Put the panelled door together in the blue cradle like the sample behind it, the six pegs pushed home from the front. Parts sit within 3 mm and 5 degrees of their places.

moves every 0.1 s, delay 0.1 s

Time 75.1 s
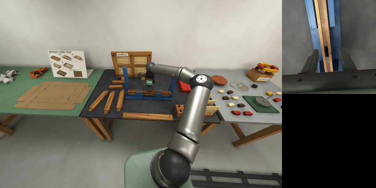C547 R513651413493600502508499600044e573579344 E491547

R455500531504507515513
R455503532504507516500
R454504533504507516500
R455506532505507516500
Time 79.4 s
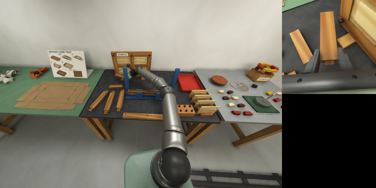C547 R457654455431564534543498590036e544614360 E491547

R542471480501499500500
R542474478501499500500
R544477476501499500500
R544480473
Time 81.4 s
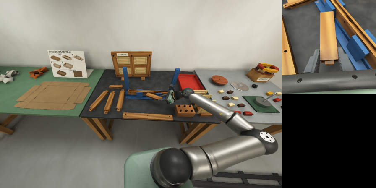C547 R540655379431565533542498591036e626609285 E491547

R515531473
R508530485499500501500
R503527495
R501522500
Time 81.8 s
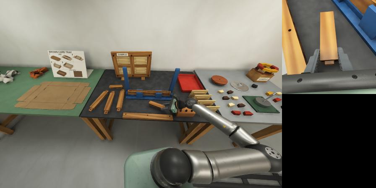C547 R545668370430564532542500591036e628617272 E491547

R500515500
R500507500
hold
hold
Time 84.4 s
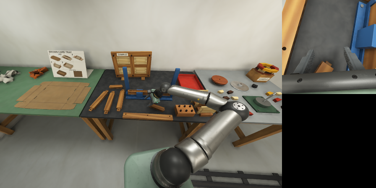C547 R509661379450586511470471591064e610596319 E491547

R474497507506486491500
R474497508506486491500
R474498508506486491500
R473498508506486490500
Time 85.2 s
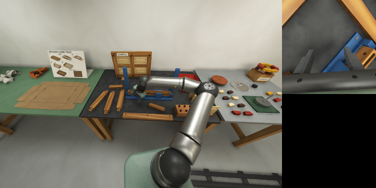C547 R486659386470595509429472565064e586588340 E491547

R473497509506486491500
R474497509506486491500
R474497509506486491500
R474496508506486491500
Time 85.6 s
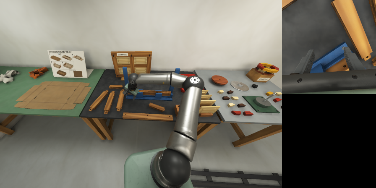C547 R473657390483598513412479542064e566583349 E491547

R474497509506486491500
R473496509506486491500
R473496509506486491500e464499508
R474496509506486491500e465501507
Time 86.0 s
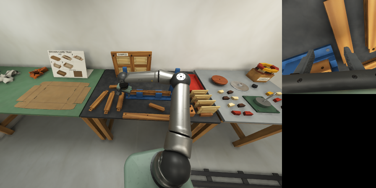C547 R461655394493598520403489520064e549582353 E491547

R476497509505487491500
R479497508505489493500
R485498505504492495500
R494499502
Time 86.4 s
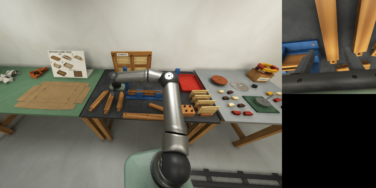C547 R452654397500597526400500503064e537582355 E491547

hold
hold
hold
R500515500
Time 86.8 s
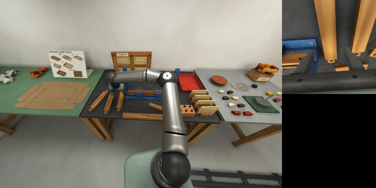C547 R452654397501596526400500502064e536582355 E491547

R501531500
R500536501500499500500
R500534500e499520506
R500530500
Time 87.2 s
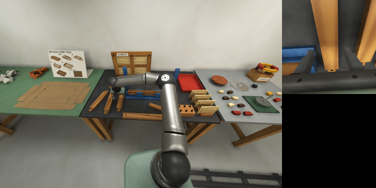C547 R452668398500596526400500502064e535589357 E491547

R500524500
R500513499
hold
hold
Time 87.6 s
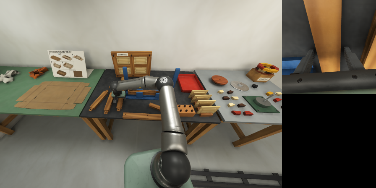C547 R452675397500596526400500502064e535592358 E491547

R500499500500500500460
R500499500499500500460
R500500500500500500460
R500500500500500500490
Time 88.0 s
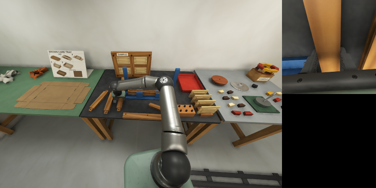C547 R452675397500597526400500502044e535592358 E491547

R500500500500500500490
R500500500500500500490
hold
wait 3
R500486500
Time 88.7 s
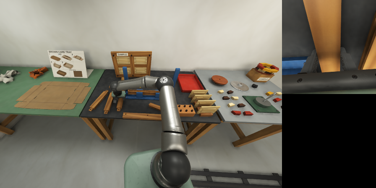C547 R452675397500596526400500502045e535592358 E491547

R500472499
R500461491499501500500
R501456482497501501500e509477492
R502454474496501501500e511477491
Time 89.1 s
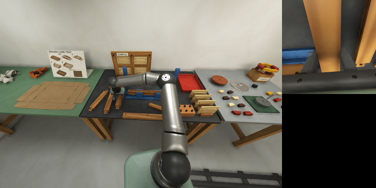C547 R452659393500597524400499502045e537583355 E491547

R503456469496502501500e510476490
R503457467495502500500e509476489
R505456468494502500500e509477488
R506456469493502501500e511479488
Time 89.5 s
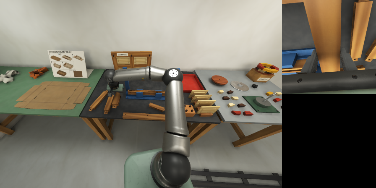C547 R453642381500598518400499505045e541575351 E491547

R509457470492501501500e514481488
R516462478490500501500e517488491
R521469488489501501500e520496494
R517482499492507505500
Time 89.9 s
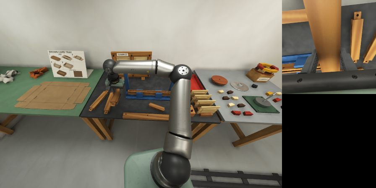C547 R460623370498600503400498507045e549567346 E491547

R508494505497512510500
R503499507500514511500
R502500507500515511500
R501500508500515512500
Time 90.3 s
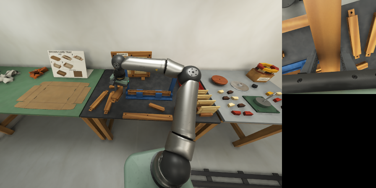C547 R463621372483598503405483527045e559568344 E491547

R501500508501515512500
R501500508501515511500
R502499507501514511500
R502499507500514511500
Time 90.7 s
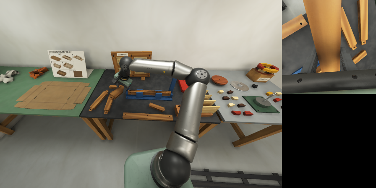C547 R463622375469595509417469545045e566569342 E491547

R501499507500514511500
R500499508501514511500
R502499507501515511500
R502499506501515511500
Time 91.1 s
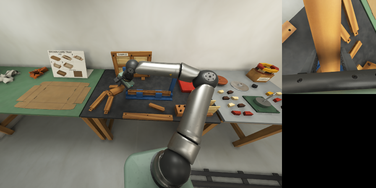C547 R464621379455587519438454564045e575569337 E491547

R501498506501514512500
R501498506501514511500
R502499506500515511500
R501499505500515511500e508493489
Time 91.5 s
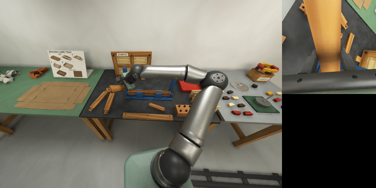C547 R464621382446578531463445575045e580566332 E491547

R501498505501514511500
R501498505501514511500
R501498505501515511500
R502498505500515511500
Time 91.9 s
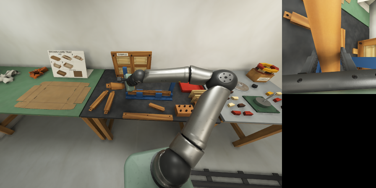C547 R465620384442568545491440579045e581560326 E491547

R502498505500515512500e503499497
R503499505501515511500e507512505
R502499505501515511500
R502498505501515512500
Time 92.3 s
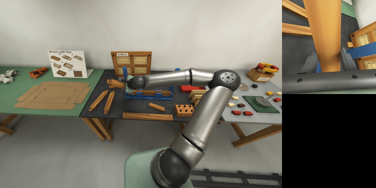C547 R465620386443559557515440578045e582561326 E491547

R502498506501515512500
R502497505500515511500
R502498504500514511500
R503499505501514511500e499524516
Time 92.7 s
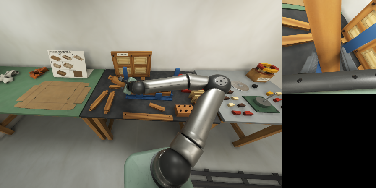C547 R467619388449548571546445570045e585574334 E491547

R504499505501515511500
R503499504501515511500
R503499504501515511500
R504499505501515511500
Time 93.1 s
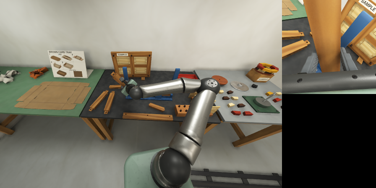C547 R468619390459539583570455556045e582582340 E491547

R504499504501515511500
R504499504500515511500
R504499504500514511500
R504499504501514511500e483512512
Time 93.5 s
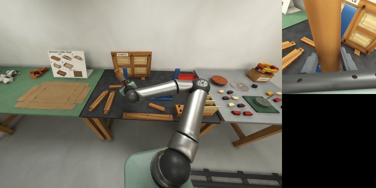C547 R470618392473532590587468538045e576587346 E491547

R504499503501515511500e481514513
R504500503501515511500
R504500503501515511500
R504500503501515511500
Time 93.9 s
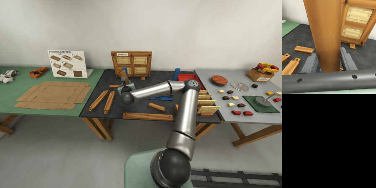C547 R472618394489528595597484516045e567593351 E491547

R504500503500514510500
R504500502500511508500
R503499502501509506500e489498504
R502500501501506504500e492491501
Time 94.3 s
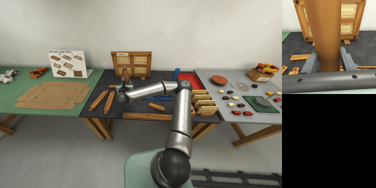C547 R474618395503527596600497498045e561595354 E491547

R500500500500503502500e494489499
Re498493499
hold
hold
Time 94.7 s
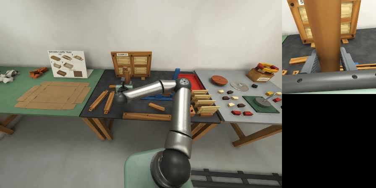C547 R473618395505527596600499495045e559592354 E491547

hold
R501500516
R502500532500500501500
R502501537
R501502533501500500500
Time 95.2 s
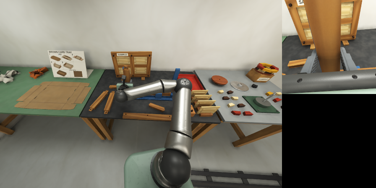C547 R474619402505527596600500495045e561593354 E491547

R500507522
R500513510
R500515503
R500515501
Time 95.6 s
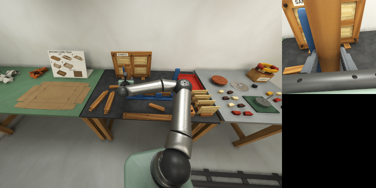C547 R474623412505526596600500495045e561596354 E491547

R499513500
R500514499
R500514500
R500514500
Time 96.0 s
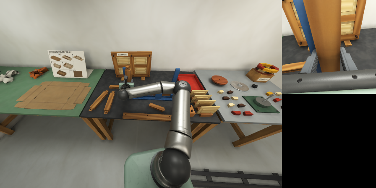C547 R474629412505526596600500495045e561599355 E491547

R500509500
hold
hold
R500495500
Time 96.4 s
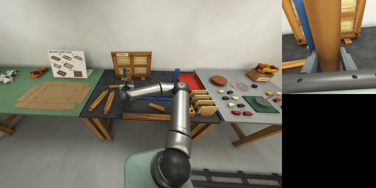C547 R474632413505526596600500495045e560600356 E491547

R500488500
R500481500
R501479500
R500478500
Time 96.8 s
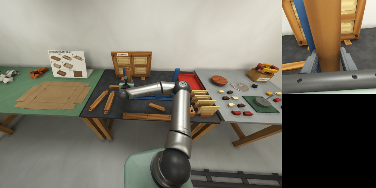C547 R474626413505527596600500495045e561596354 E491547

R500479500e501494498
R500487500e500498499
R500496500e502498499
hold
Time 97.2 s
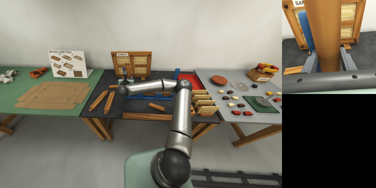C547 R474619413505527596600500495045e561594354 E491547

hold
R509498491
R520497482
R535498485
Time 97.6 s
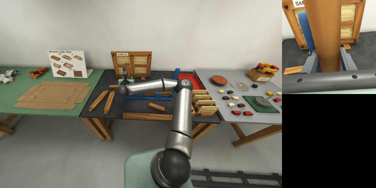C547 R476619411505526596600500495045e563593353 E491547

R545500493
R550499497
R551499497e550502470
R552500497e549504466
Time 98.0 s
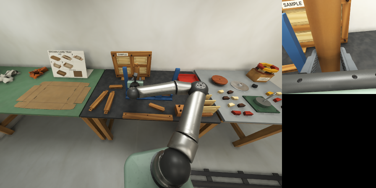C547 R497618406505526596600500495045e587592341 E491547

R552500497e547504462
R551499497
R551499498
R551500498
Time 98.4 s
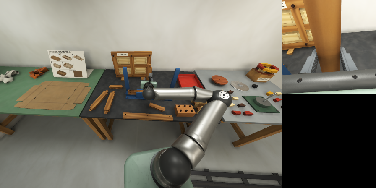C547 R520618405505526596600500495045e606594322 E491547

R551500497
R551499497
R551499497
R550500497
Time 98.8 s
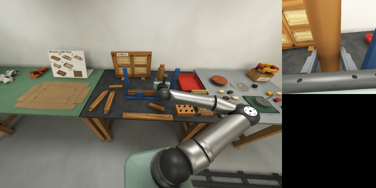C547 R543618404505526596600500495045e620596300 E491547

R547500498e516510456
R535500498e511508467
R523500499e505502479
R513500499
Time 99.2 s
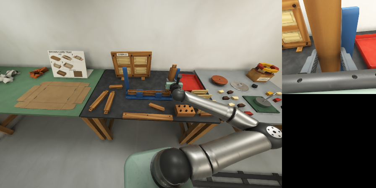C547 R560618403505526596600500495045e624598286 E491547

R507500500
R503499500
hold
hold
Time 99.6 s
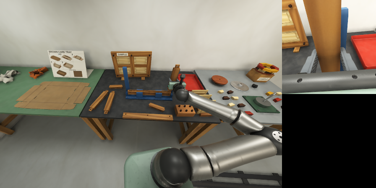C547 R564618403505526596600500495045e625598283 E491547

hold
R500499509
R500498516
R500504513
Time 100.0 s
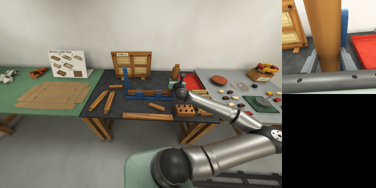C547 R564618407505527596600500495045e624597286 E491547

R501511505
R500513502
R500512501
R500511500
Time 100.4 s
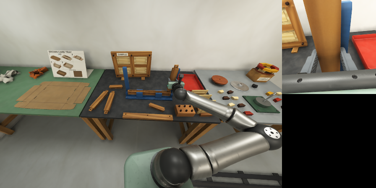C547 R564623408505526596600500495045e625602288 E491547

R500510499
R500506499
hold
hold
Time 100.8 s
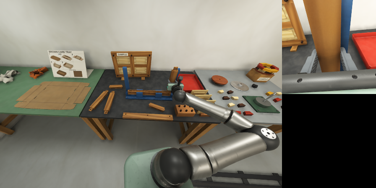C547 R564626408505526596600500495045e625604288 E491547

hold
R500490500
R499481500
R499478500
R500481500
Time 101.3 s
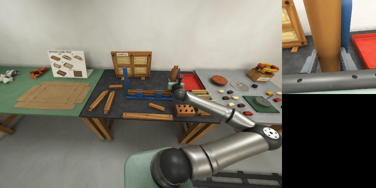C547 R564622408505526596600500495045e625601287 E491547

R501489500
hold
hold
hold
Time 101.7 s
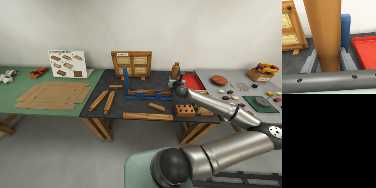C547 R564616408505526596600500495045e624596287 E491547

R500507500
R500513500
R499514500
R499514499
